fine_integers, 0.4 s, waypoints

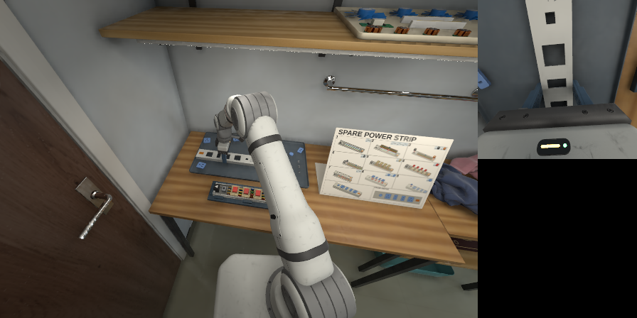R 656 244 21, 0 0 -100, -99 13 0, 57. Base. Camera 3 153 726, 67 2 -74, 4 -100 0
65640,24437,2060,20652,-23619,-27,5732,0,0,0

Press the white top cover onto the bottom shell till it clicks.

65666,24440,5414,20626,-23634,-22,4737,0,2,0
